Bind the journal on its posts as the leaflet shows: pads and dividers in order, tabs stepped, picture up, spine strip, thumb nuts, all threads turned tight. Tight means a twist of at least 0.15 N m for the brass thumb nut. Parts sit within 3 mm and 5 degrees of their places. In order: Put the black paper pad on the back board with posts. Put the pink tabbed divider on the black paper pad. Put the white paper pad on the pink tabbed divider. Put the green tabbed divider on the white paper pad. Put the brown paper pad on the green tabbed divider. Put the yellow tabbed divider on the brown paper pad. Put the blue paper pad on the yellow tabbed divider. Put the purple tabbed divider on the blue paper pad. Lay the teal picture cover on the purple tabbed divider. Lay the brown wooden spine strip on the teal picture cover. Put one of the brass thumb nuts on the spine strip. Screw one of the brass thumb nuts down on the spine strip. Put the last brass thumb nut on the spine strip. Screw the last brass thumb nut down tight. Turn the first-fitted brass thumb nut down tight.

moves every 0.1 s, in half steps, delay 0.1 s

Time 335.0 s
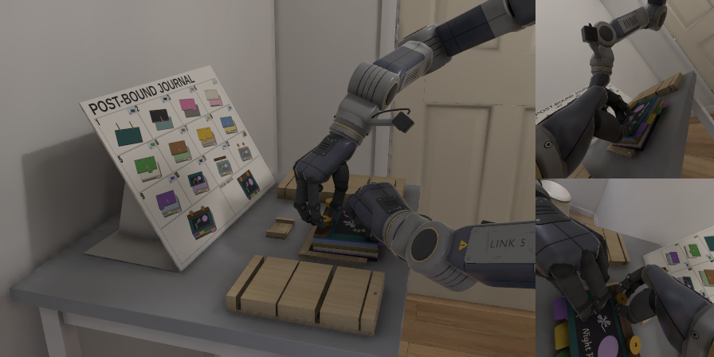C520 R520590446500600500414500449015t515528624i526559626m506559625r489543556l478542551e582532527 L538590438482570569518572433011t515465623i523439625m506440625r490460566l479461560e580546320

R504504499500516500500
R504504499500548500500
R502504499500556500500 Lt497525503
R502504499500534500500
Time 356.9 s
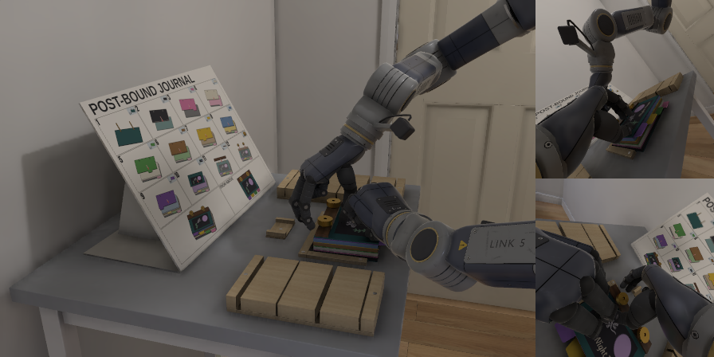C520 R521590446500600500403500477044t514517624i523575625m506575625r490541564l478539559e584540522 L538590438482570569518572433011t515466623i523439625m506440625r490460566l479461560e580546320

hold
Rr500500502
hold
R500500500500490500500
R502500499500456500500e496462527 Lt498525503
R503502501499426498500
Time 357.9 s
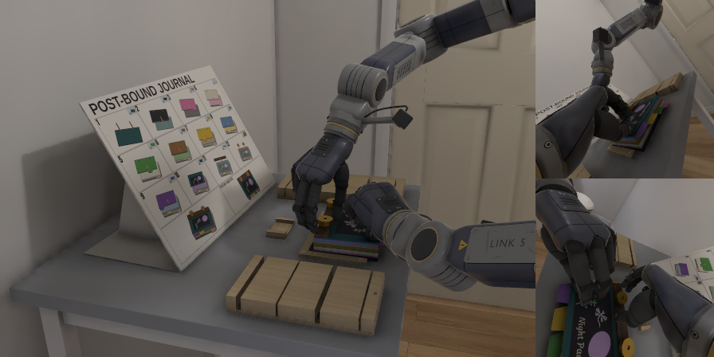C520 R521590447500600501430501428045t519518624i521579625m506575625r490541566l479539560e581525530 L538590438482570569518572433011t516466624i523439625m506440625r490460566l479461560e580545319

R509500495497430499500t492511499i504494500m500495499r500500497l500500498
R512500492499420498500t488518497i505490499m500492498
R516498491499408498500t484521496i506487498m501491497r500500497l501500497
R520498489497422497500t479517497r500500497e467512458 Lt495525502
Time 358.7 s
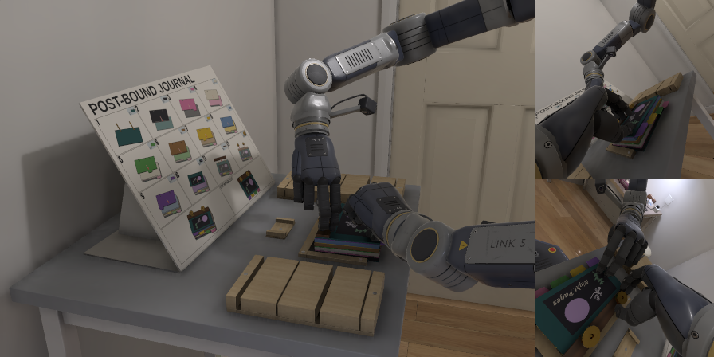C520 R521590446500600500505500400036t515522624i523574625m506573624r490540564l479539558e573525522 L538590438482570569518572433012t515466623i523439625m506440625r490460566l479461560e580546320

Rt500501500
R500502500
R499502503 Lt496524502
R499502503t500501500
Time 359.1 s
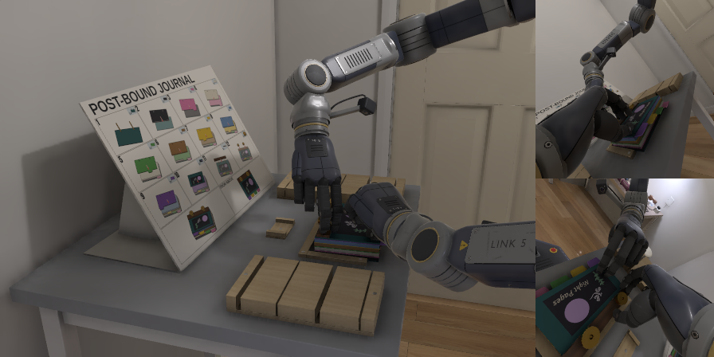C520 R521590446501600500506500400042t515518624i524575625m506575625r490540566l479539559e573526521 L538590438482570570518572433011t515466624i523439625m506440625r490460566l479461560e580546320

hold
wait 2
R502502499t500504500i500496500m500496500
Rt500505500m500495500
Ri500495500m500495500
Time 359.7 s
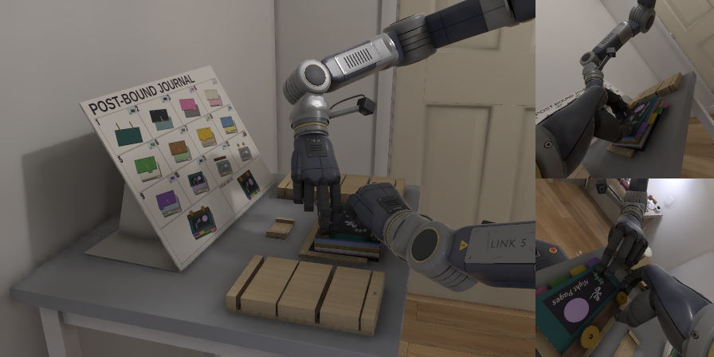C520 R521590446500600500506500400038t515519624i524573625m506573625r490540566l479539559e573526521 L538590438482570569518572433011t515466624i523439625m506440625r490460566l479461560e580546320

R503502501t500505500i500496500m500495500
Ri500496500m500495500
Rt500505500i500496500m500495500
Rt500505500i500496500m500495500
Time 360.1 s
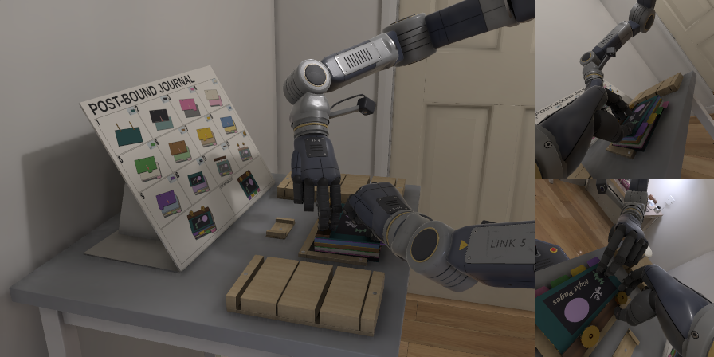C520 R521590446500600500506500400030t515522625i524567625m506566625r490540566l479539559e573526521 L538590438482570569518572433011t515466624i523439625m506440625r490460566l479461560e580546320

Rt500506500i500496500m500495500
Rt500506500i500495500m500495500
Rt500507500i499500500m500500499
Rt500507500
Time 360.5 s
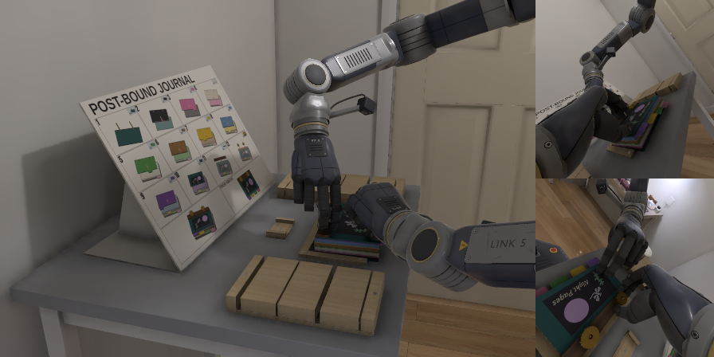C520 R521590445500600500506500400021t515527625i524563626m506562626r490540566l479539559e572526521 L538590438482570569518572433011t515466624i523439625m506440625r490460566l479461560e580546320

Rt500508500m500501500
Rt500504499i500499500
Rt501512496i500494498m500495498r500500499l500500499
Rt502520493i499489497m500490496r500500497l500500497
Rt503526491i498487496m500488495l501500497
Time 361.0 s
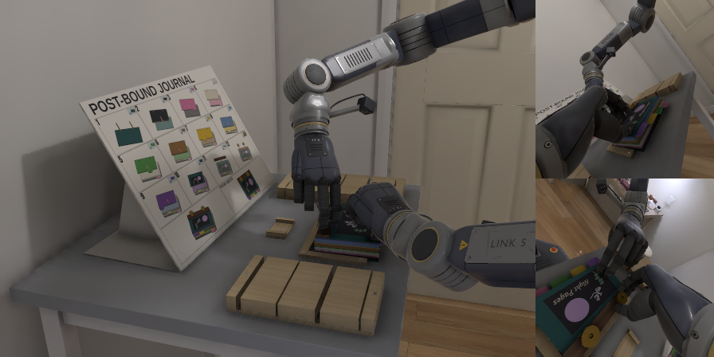C520 R521590446500600500506500400019t515530625i524565625m506563625r490540566l479539559e573525521 L538590438482570569518572433011t515466624i523439625m506440625r490460566l479461560e580546320

R502504499498504501500t503525491r500500497
R502504499498526501500r500500497l501501498
R502504499500552500500r500500497l500500498
R502504499500562500500m499489495r500500497l500500498e524484534 Lt496524503
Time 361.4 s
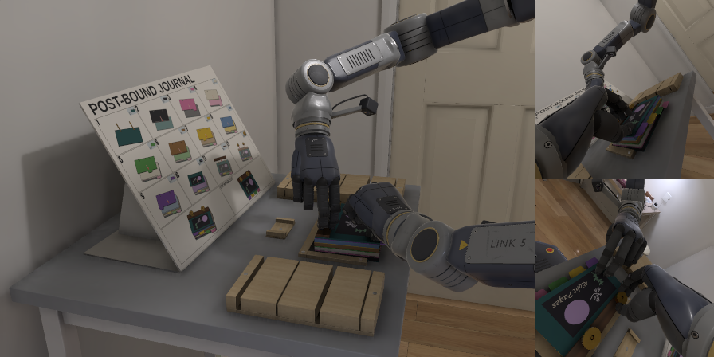C520 R521590446500600500497500400017t513531624i524563625m507562625r490540562l479540556e574526523 L538590438482570569518572433011t515466624i523439625m506440625r490460566l479461560e580546320

R500504500498560501500t507525491r500500497l500500498
R500502500498538501500 Lt496523503
Rt511524491r500501498l500501498
R502502499500504500500
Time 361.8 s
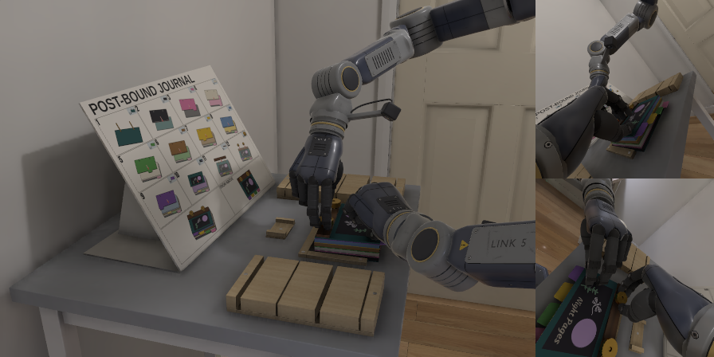C520 R521590446500600500460500408015t509532624i524563625m506561624r490540559l479540553e578522528 L538590438482570569518572433011t515466624i523439625m506440625r490460566l479461560e580546319

hold
Rt513524492i498488496r499501499l500501499
R502502499500506500500
R504504499500530500500e518524504
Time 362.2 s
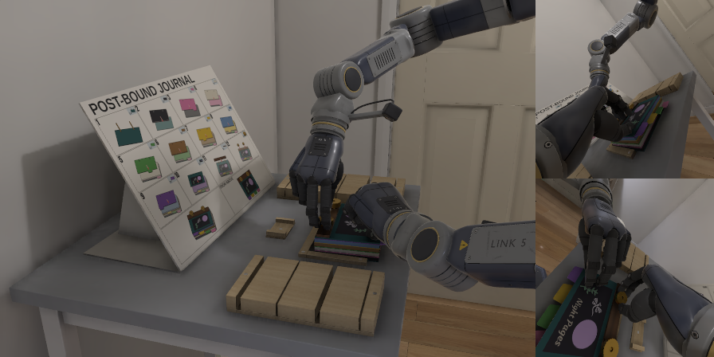C520 R521590446500600500458500409015t510532624i524563625m506561624r490541557l478541552e578522529 L538590438482570569519572433011t515465624i523439625m506440625r490460566l479461560e580545319

R504504499500554500500t514524491i497488496r500501499e532550502 Lt495524502
R504502499498546501500
Rt517524491r500501499
Ri497486495m499494497
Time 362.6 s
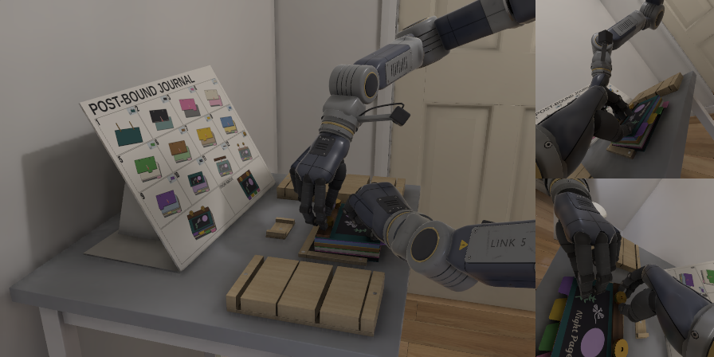C520 R521590446500600500435500424013t509533624i524563625m506558623r490542556l478542551e582528529 L538590438482570569518572433011t515466624i523439625m506440625r490460566l479461560e580545320

hold
Rt513520493i498488496m500496498
Rt506508498i499495499m500499500
Rt500499500i500501500m501501500
Rt500498500i500502500m500502500
Rt501497500i500503500m500503500
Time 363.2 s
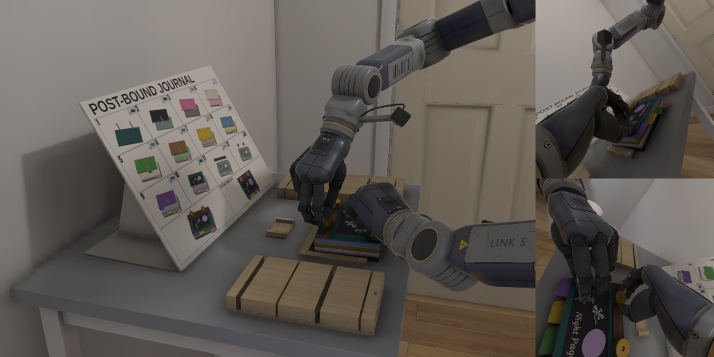C520 R521590446499600500434499425014t509532624i524564625m506559623r490543556l478542551e583529529 L538590438482570569519572433011t515466624i523439625m506440625r490460566l479461560e580545320

Rt502496500i500504500m500504500
Rt505488500i500511500m500512501r500499504l501498502
Rt507486501i500514500m501516502l501497503
Rt507487501i499513500m501511502r500497504l500498505 Lt495524503
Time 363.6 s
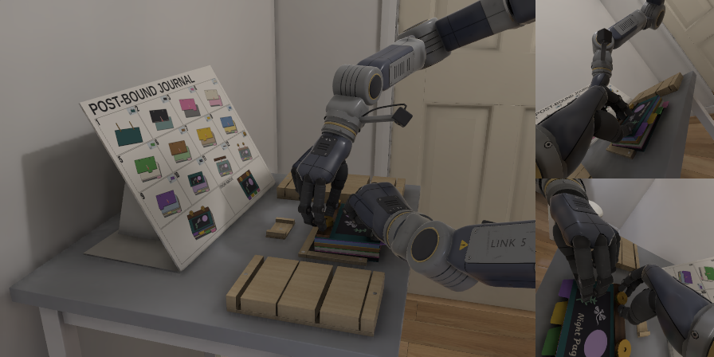C520 R521590446500600500434500425026t510527623i524569625m506565624r490542557l478541552e583529529 L538590438482570569518572433011t515466624i523439625m506440625r490460566l479461560e580545320

Rt506491501i499509500m500504501r500499505
Rt504495500m500499500l501500503
Rt503497500i500496500r500501503l501500502
Rt500501500i501493500r500500502 Lt496524502
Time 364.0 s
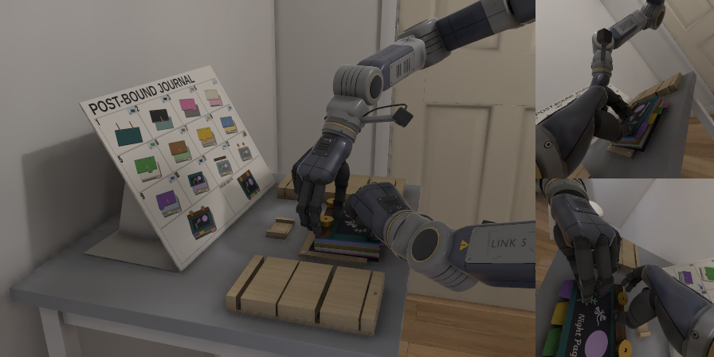C520 R521590446500600500434500425051t517514624i523583625m506576625r490540563l478539557e582529529 L538590438482570569518572433011t515466624i523439625m506440625r490460566l479461560e580545320

Rt497505500i501493500r500500502l500500502
Ri500494500
Rt498502500i500498500m500499500
R501494502t499511499i499494500m500495499r500500499l500500499
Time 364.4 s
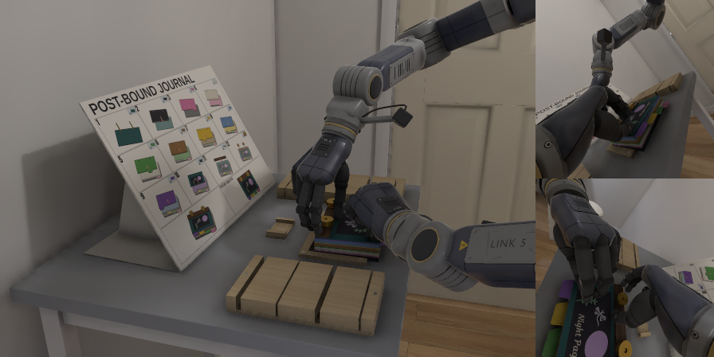C520 R521590445500600500434500425047t517515624i524580626m507575625r490541566l479539559e582529529 L538590438482570569519572433011t515465624i523439625m506440625r490460566l479461560e580545320

R501486502t500520496i499490498m499491497r500500497l501500497
R501474502500494500500t500524495i499487498m499491497
R501468504500484500500t499493501i500501500m500505501r500500502l500500502
R504476513502464499500t498485503r500500502l500500502
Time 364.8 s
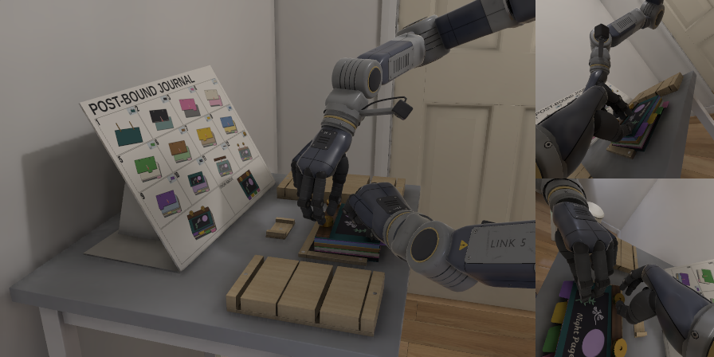C520 R521586446500600500436500423017t517535621i523569624m506566622r490541563l479539557e582527530 L538590438482570569518572433011t515466624i523439625m506440625r490460566l479461560e580545320

R508486523502448499500r500500502
R508494525499438498500l500500501
R508498523497434499500
R509500520498434501500
